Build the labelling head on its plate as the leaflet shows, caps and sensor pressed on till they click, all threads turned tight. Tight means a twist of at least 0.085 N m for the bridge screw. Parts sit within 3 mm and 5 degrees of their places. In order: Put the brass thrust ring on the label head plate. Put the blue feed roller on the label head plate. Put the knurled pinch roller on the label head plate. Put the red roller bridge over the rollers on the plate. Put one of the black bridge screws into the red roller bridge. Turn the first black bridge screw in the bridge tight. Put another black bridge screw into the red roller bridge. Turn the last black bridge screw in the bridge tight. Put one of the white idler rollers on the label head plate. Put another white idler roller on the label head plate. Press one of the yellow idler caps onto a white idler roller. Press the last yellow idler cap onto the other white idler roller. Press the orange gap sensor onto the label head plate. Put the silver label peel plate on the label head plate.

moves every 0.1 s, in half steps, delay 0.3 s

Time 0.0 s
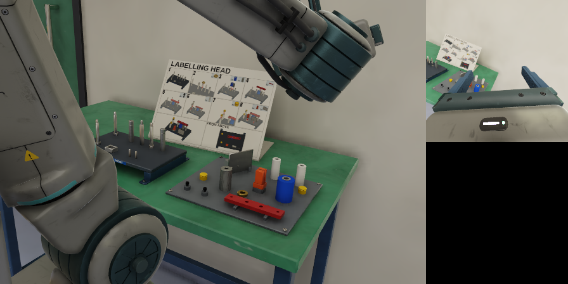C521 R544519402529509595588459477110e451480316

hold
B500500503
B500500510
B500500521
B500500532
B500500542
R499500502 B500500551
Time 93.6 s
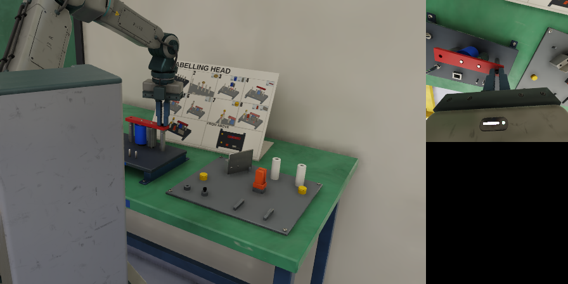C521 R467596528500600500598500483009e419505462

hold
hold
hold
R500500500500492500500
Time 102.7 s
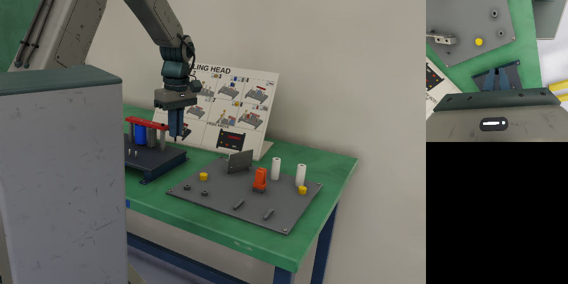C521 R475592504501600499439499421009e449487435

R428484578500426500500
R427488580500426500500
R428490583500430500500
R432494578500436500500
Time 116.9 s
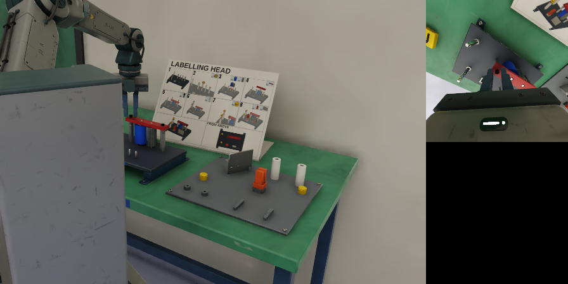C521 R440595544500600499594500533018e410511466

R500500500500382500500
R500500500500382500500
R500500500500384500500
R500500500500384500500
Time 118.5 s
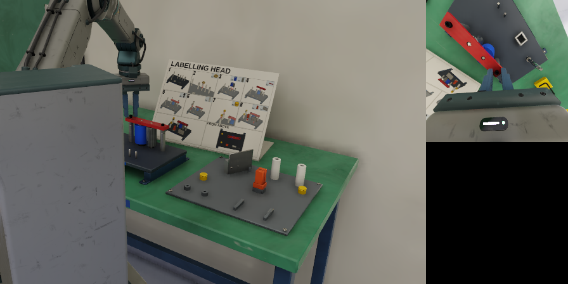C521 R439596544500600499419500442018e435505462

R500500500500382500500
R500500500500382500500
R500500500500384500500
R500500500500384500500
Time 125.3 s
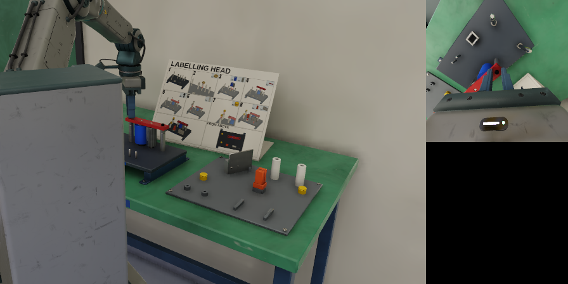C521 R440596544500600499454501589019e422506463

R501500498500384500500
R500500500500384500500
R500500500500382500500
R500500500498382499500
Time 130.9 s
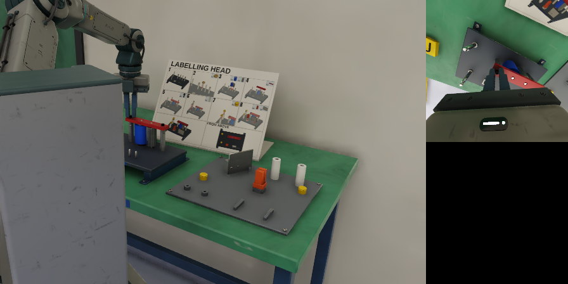C521 R440596544500600500600500501009e408512466

R501500498500500500510
hold
hold
hold
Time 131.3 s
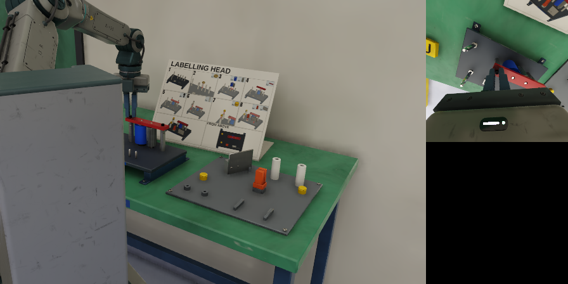C521 R440596544500600499600500501010e408512466

R499500502500492500500
R500500500500452500500
R500500500500408500500
R500500500500386500500
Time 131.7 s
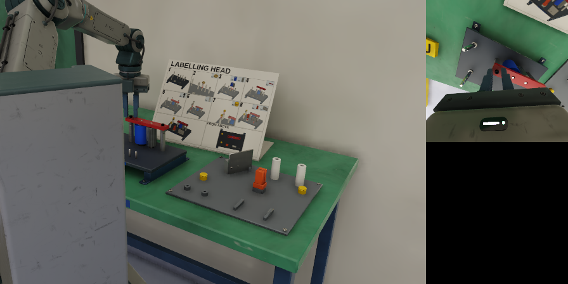C521 R440596544500600499600500501019e408512466

R500498500500382500500
R500498500500382500500
R500500500500382500500
R500500500499384502500
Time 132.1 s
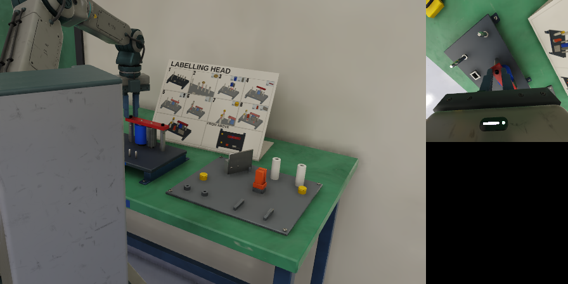C521 R440596544501600499579500562019e412510465

R500500500499384502500
R500500500500382500500
R500500500500382500500
R500498500500382500500
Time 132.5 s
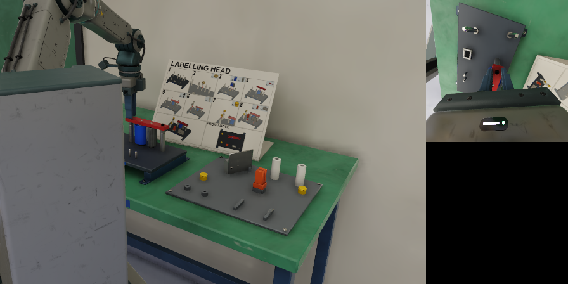C521 R440596544500600499505501600019e418508464

R500500500500382500500
R498500499500382500500
R498500499500384500500
R500500500500384500500
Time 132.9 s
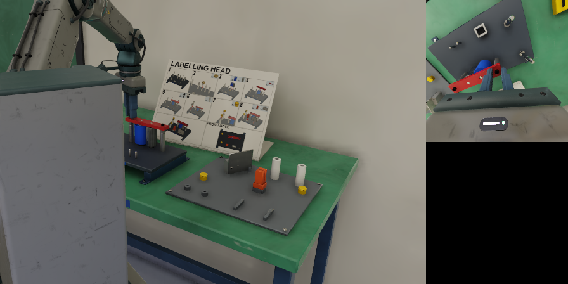C521 R440596544501600499428501569019e424506463

R502500501498382499500
R500500500498382499500
R500500500500382500500
R501498498500382500500
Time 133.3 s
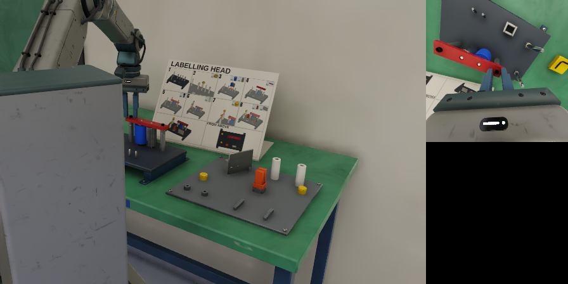C521 R440596544501600499400501491019e430505462

R501498498500382500500
R500500500500384500500
R500502500500384500500e538506498
R500500500498382499500
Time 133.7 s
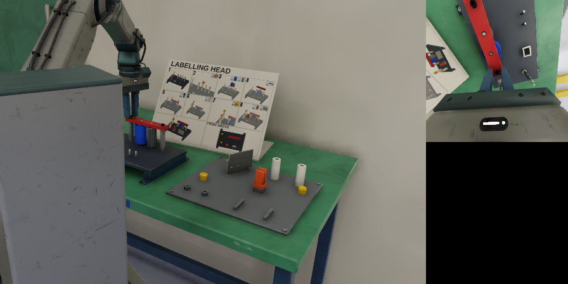C521 R440596544501600499451500413019e437505462

R500500500498382499500
R498500499499382502500
R500500500499382502500
R502500501500382500500
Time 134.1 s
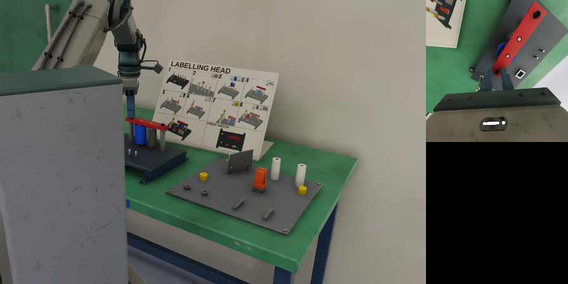C521 R439596544501600499533499406019e444507462

R500500500500390500500
R500500500500430500500
hold
hold
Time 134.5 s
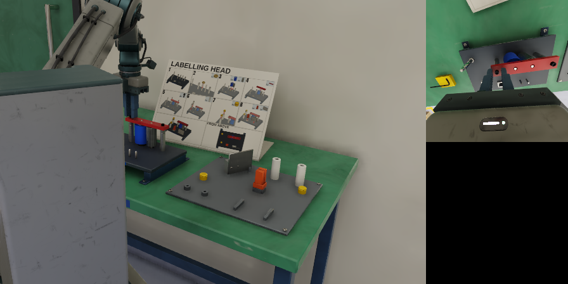C521 R439596544500600499589499454019e449509461

hold
R500500500500500500481
hold
hold
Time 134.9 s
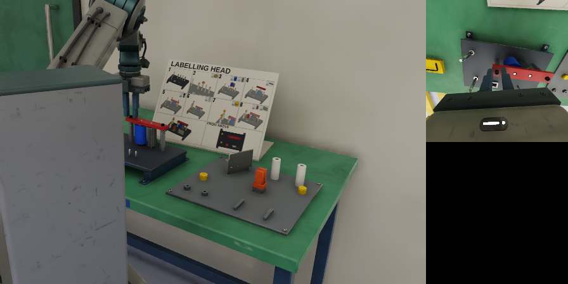C521 R439596544500600499596500473019e451509461

hold
R501500498500508500500
R500500500500548500500
R500500500500590500500
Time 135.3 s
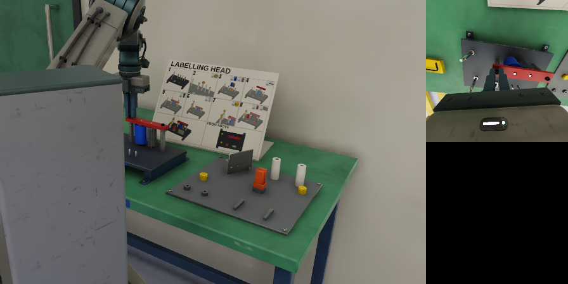C521 R439596544500600499596500473008e451509461

R500500500500612500500
R498500499500618500500
R498500499500618500500
R498500499500618500500
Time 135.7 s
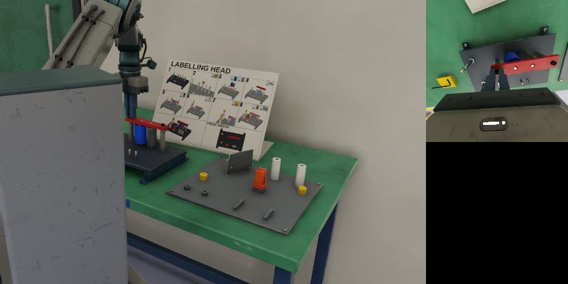C521 R439596544500600499576500435008e449509461

R498500499500618500500
R500500500500618500500
R500500500500616500500
R500500500500616500500
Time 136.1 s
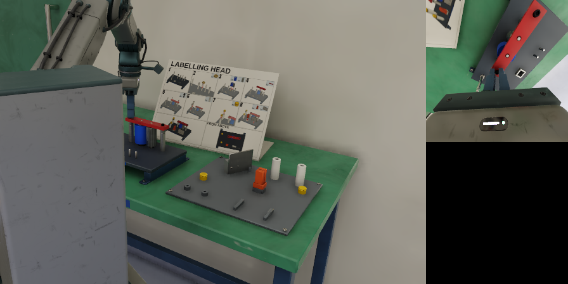C521 R440596544500600499489499401008e441506462

R500500500498618499500
R500500500498618499500
R500500500500618500500
R499500502501618498500
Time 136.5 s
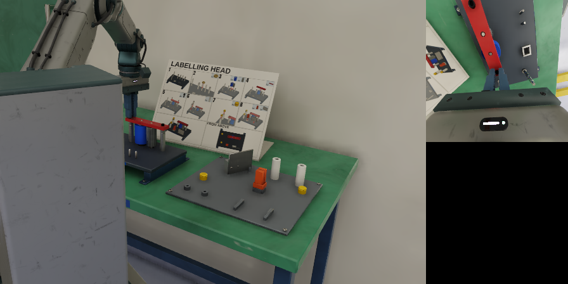C521 R440596544500600499418500443008e434505462

R499500502501616498500
R499500502500616500500
R499500502500618500500
R500500500500618500500
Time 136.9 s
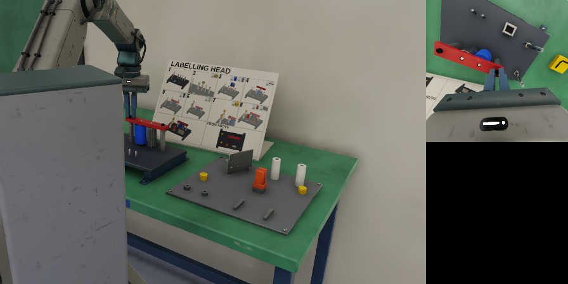C521 R440596544501600499401501514008e429505463

R500500500501618498500
R500500500501618498500e477504503
R502500501501616498500
R502500501500616500500
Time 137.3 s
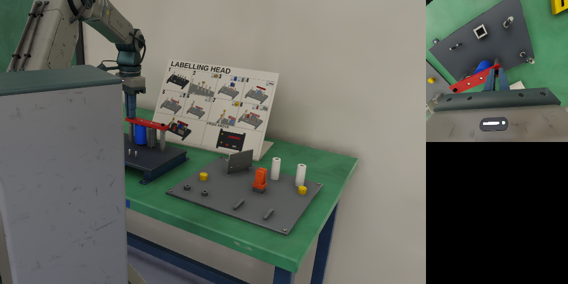C521 R440596544500600499445501584008e423506464

R502500501500618500500
R500500500501618498500
R500500500501618498500
R500500500501618498500
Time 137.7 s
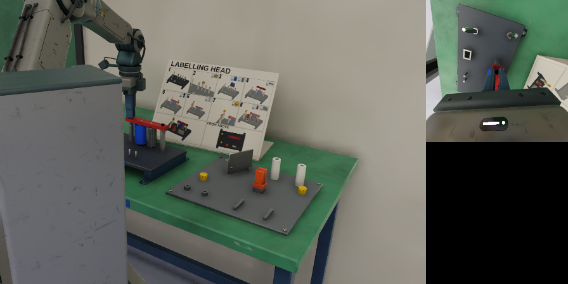C521 R440596544500600499537501593008e417508465

R501500498500618500500
R501500498500610500500
R501500498500570500500
hold
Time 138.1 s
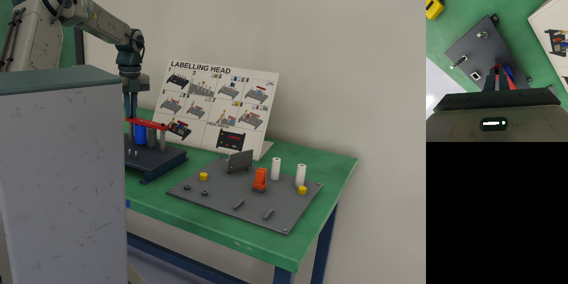C521 R440596544500600499591500542008e412510465

hold
hold
R501500498500500500510
hold
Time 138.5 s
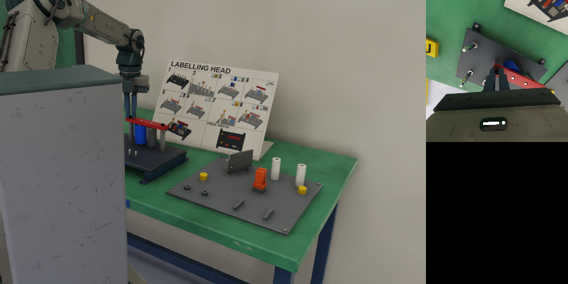C521 R440596544500600500600500502008e408512466

hold
hold
R500500500500474500500
R500500500500432500500
R500500500500400500500
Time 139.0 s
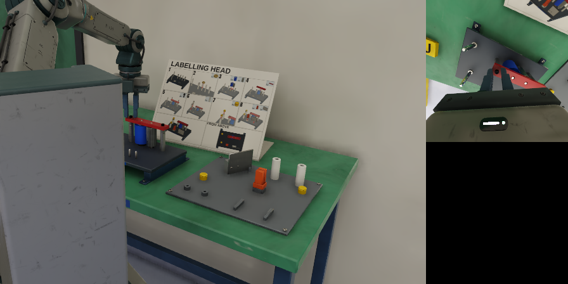C521 R440596544500600500600500501018e408512466

R500500500500388500500
R500498500500386500500
R500498500500388500500
R499500502500388500500
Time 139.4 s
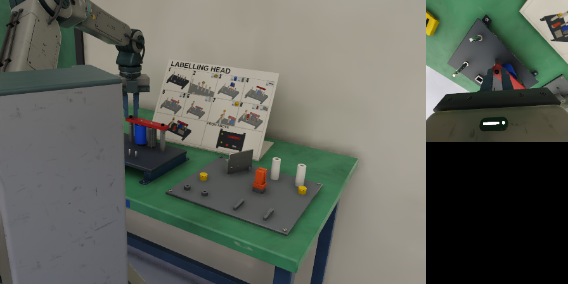C521 R440596544500600499586500551018e413510465

R500500500500388500500
R500500500500388500500
R500500500500386500500
R500500500500386500500
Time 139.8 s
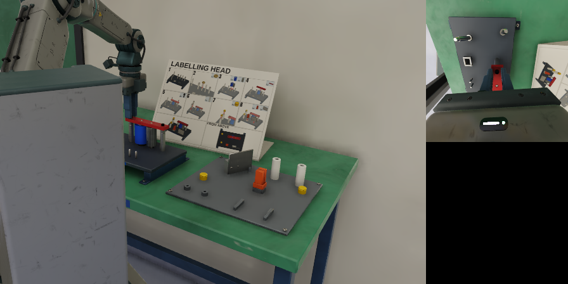C521 R440596544500600499521501598018e418508464

R500498500500388500500
R499500497500388500500
R500500500500388500500
R500500500498388499500
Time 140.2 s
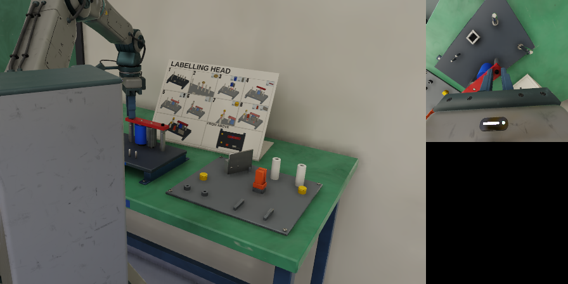C521 R440596544501600499443501582018e424506463

R500500500498388499500
R500500500500386500500
R500500500500386500500
R500500500500388500500
